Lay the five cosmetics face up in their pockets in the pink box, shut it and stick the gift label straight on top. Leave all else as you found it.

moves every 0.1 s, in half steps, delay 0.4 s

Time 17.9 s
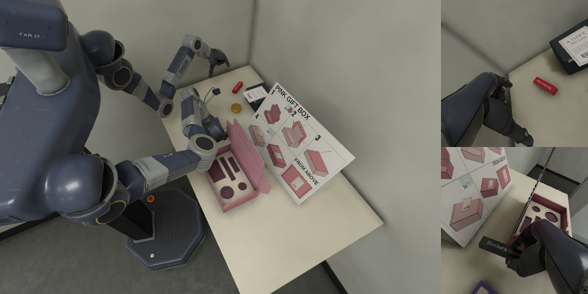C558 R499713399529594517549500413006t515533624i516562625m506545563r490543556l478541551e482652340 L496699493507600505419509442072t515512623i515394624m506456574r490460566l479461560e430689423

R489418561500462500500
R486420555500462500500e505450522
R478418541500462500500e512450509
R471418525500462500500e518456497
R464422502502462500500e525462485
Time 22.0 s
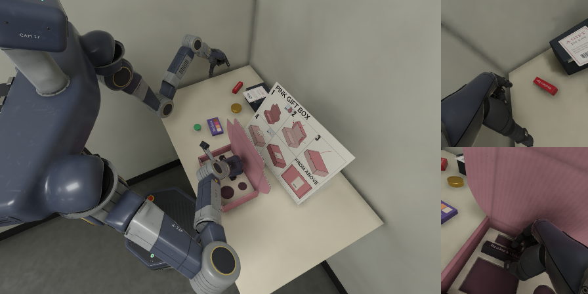C558 R505716363485594531590500543021t515522624i515572625m507543574r490540566l478539560e493643261 L496699493507600505419509442072t515512623i515394624m506456574r490460566l479461560e430689423

R498514498500498498500
R498518500
R498516498
R498508498
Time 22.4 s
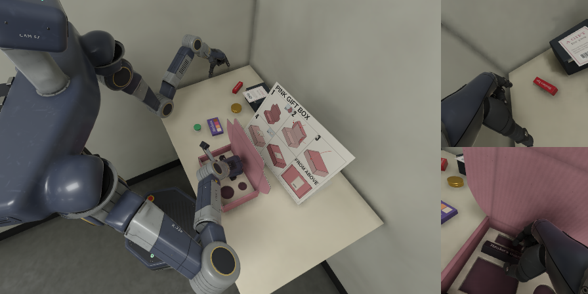C558 R505717363485594531590500543023t515520624i515574625m506543575r490540566l478539560e493643261 L496699493507600505419509442072t515512623i515394624m506456574r490460566l479461560e430689423

hold
hold
Rt500505500i500496500
Rt500506500i500495500
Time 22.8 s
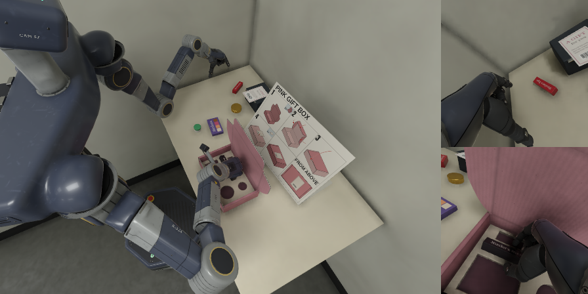C558 R505720363485594531590500544023t515520624i515574625m506543575r490540566l478539560e492646261 L496699493507600505419509442072t515512623i515394624m506456574r490460566l479461560e430689423

Ri500495500
Rt500505500i500495500
Rt500504500i500495500
Rt500504500i500495500
Rt500499500i500495500
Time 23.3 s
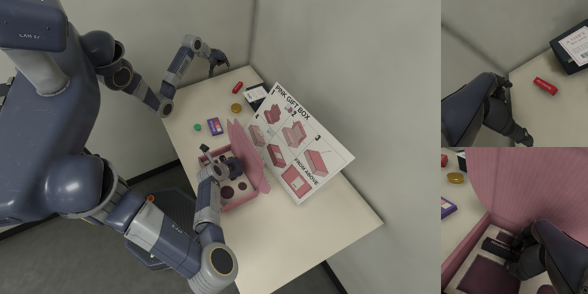C558 R505720363485594531590500544016t515526624i515569625m507543575r490540566l478539560e492646261 L496699493507600505419509442072t515512623i515394624m506456574r490460566l479461560e430689423

Rt500501500i500499500
Rt501505499i501495499m500500499r500500499l501500499
Rt501510497i501492497m500500497r500500497l501500497
Rt501513497i502489497
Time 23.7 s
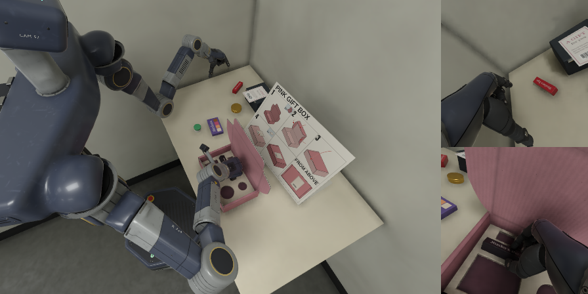C558 R505720363485594531590500544011t515528625i515565626m507543575r490540566l478539560e492646261 L496699493507600505419509442072t515512623i515394624m506456574r490460566l479461560e430689423

Rt501511497m500500497r500500497l501500497
Rt501512497m500500497r500500497l501500498
Ri501490497m500500497l501500498
Rm500500497r500500497l500500498
Rm500500497l500500498
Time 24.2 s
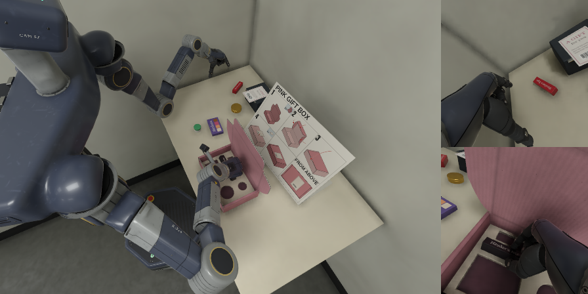C558 R505720363485594531590500544008t515530624i516563625m507543572r490540563l479539557e492646261 L496699493507600505419509442072t515512623i515394624m506456574r490460566l479461560e430689423

hold
Rm500500497r500501497l500501498
R498498498502500496500
R498498498504500490500m500500497l500501498
R498498498507500484500
R498498496509500482500m500501498r500501499l500501499e469536481
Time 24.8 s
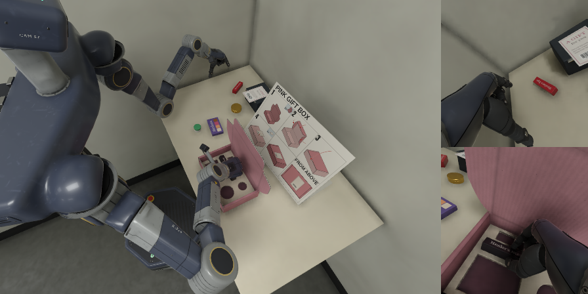C558 R505720363485594531590500544008t515530624i515563625m507543567r490540559l479539554e492646261 L496699493507600505419509442072t515512623i515394624m506456574r490460566l479461560e430689423

R498498496505500488500
Rt501509498i501493498
R500500500t500503499i500498499
Rt500499500i500501500m500499501r500499501l500499500
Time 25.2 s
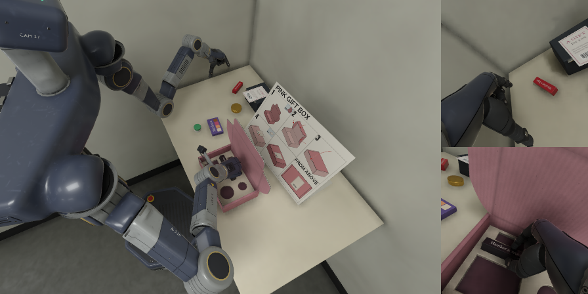C558 R505720363494594535589490544008t515530624i515562625m507544564r490541557l478541551e487652258 L496699493507600505419509442072t515512623i515394624m506456574r490460566l479461560e430689423

Rt500498500i500502500
Rt500497500i500503500
Rt500496500i500503500
Rt500496500
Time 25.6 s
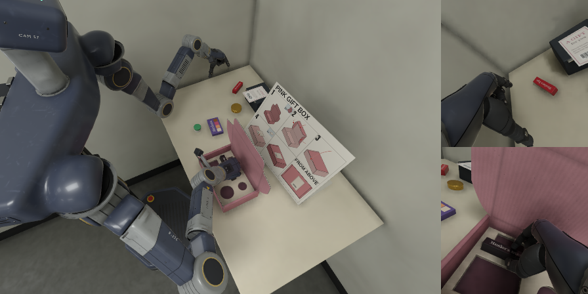C558 R505720363497593536589486544009t515530624i515563625m507544563r490542556l478541551e486653257 L496699493507600505419509442072t515512623i515394624m506456574r490460566l479461560e430689423

Rt500496500
Rt500496500
hold
hold
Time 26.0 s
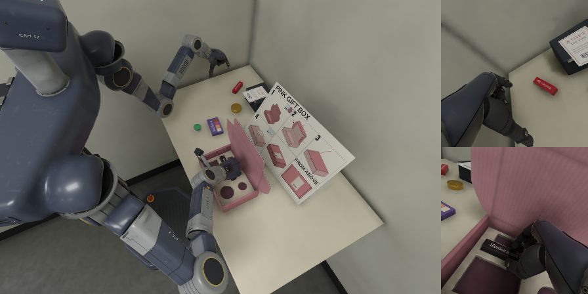C558 R506720363497593536589486544012t515528624i515567625m507543564r490540557l478540551e487653257 L496699493507600505419509442072t515512623i515394624m506456574r490460566l479461560e430689423

Rt499497501
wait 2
Re476530491
Re453554486
Re447558488
Re444556494
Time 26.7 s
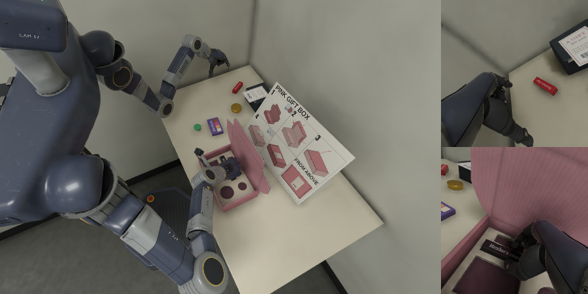C558 R506720363497593536589486544015t515525624i515567625m507543564r490540557l478540551e487653257 L496699493507600505419509442072t515512623i515394624m506456574r490460566l479461560e430689423

Re442556499
Re440554505
R498496500e448546506 L502502498502498502500
R498478500e476522503 L520506495506490510500t500491502i500508502m500500499r500499499l500500499
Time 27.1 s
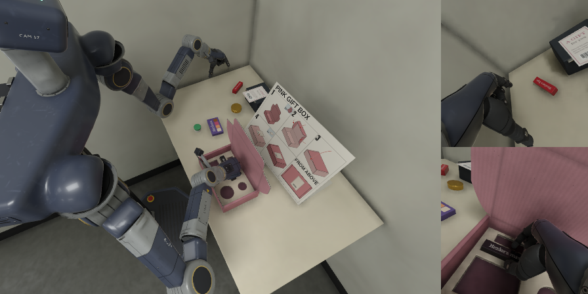C558 R505720363497593536589486544015t515525624i515567625m507543564r490540557l478540551e476665255 L496699493507600505419509442072t515512623i515394624m506456574r490460566l479461560e430689423

R498456498t499499500m500500501r500500501l501500501e504496498 L538512492511484520500t500497501i500503501m501500500r500499500
R500438496500500498500t500501500i500501500m500500505r500500502l501498502e522480495 L548514492515482521500t500487503i500512503m500500499r500499499l500500499
R498424494498498498500t500502500m500500506r500501505l501499505e534470493 L548514492517480521500t500503499i500497499m500500501r499500500
R493412488494494496500m499500506r500500504e544456490 L544514492517480521500t500503499
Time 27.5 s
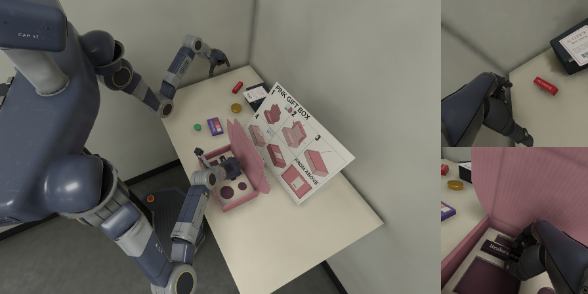C558 R505718363497593536589486544017t515523625i515567625m507543564r490540557l478540551e466674256 L498700493504600507421507439069t515510624i515396624m506456574r490460566l479461560e431688423

R493404482492490494500i500501500m499500502l500500503e550444490 L544512494515480521500l500500501
R491402480490488494500m500500502r500500502l500500502e552436490 L544514494515480521500
R493400478488488495500m500500502l500500502e552428494 L546516492515482521500r501500500
R497400480486488495500r500500502e552422498 L546522492515482521500
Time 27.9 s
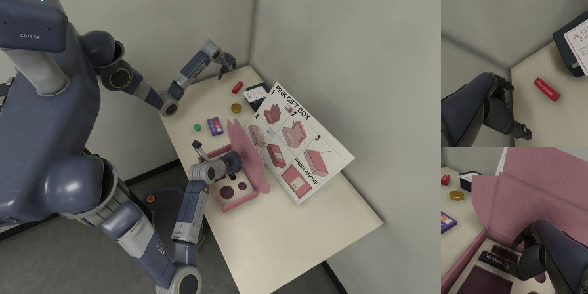C558 R505701361498594534588486546016t515524625i515568625m507543570r490541562l479539555e472667254 L508704492485597518430502429064t515507624i515399625m506456574r490460566l479461559e439686424

R503402484486486495500m500500502r500500502l500500502e548420504 L540528494515482519500
R516404491486486493500m500500502e546416508 L526540497511488514500
R528406499488488493500r500500502e541418516 L512546497506494506500
R542414510488488495500m500501501e537428524 L502530498
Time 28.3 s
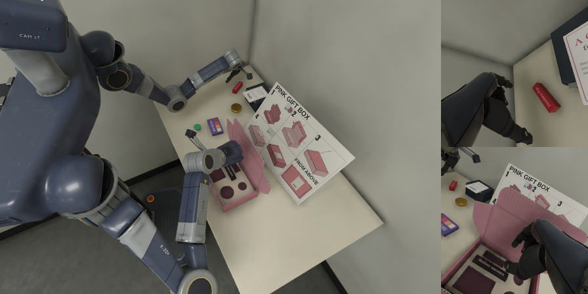C558 R504679357500597525583486555016t515525625i515569625m506543572r490541564l479539558e484652252 L517708491465591524441499419067t515509624i515397624m506456575r490460566l479461560e450679426

R553424518488488495500m500501501e533434531
R553440514486486493500
R544458506486486493500
R522478501
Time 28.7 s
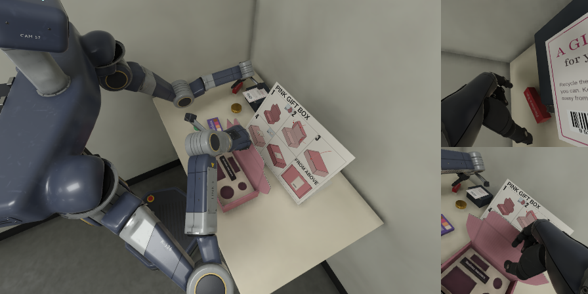C558 R511659356503599515576488564016t515525625i515569625m506543574r491541566l478539559e493634256 L521716491458587527447500415068t515509624i515397624m506456575r490460566l479461560e455674426

R504492498498498498500
hold
R498500498
hold
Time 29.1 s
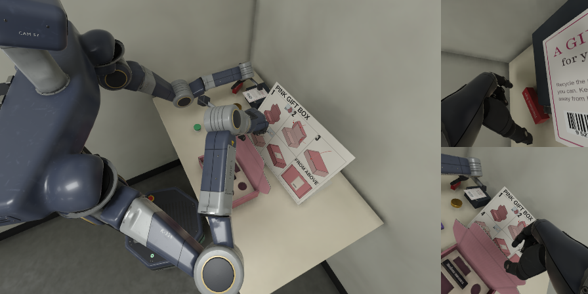C558 R521649358506600506570492571017t515525625i515569625m506544574r490541566l478539559e497624261 L521716491458587527447500415068t515509624i515397624m506456575r490460566l479461560e455674426

hold
hold
hold
hold
hold
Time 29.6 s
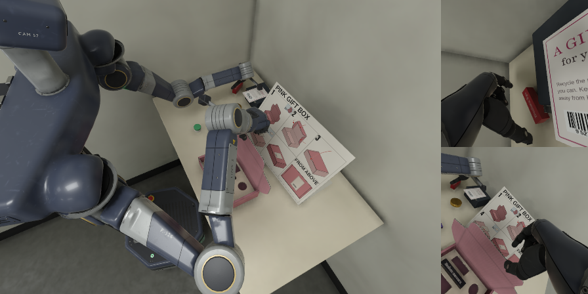C558 R521649358506600506569492571017t515525625i515569625m506544574r491541566l478539559e497624261 L521716491458587527447500416068t515509624i515397624m506456575r490460566l479461560e455674426

L498518500t500498501i500503501
L498536500500500502500
L498540500
L498532500
L496524498
L496518498
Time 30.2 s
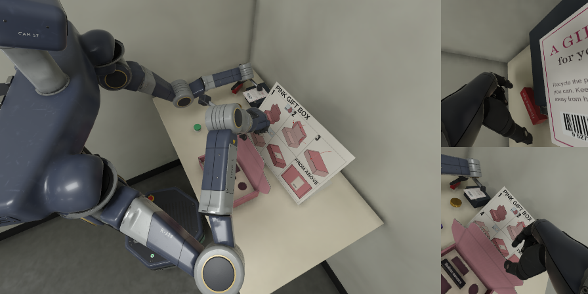C558 R521649358506600506569492571017t515525625i515569625m506544574r490541566l478539559e497624261 L521720491457586527447500415065t515508624i515399625m506456575r490460566l479461560e455674426

L498512498
hold
hold
Lt500497500i500505500
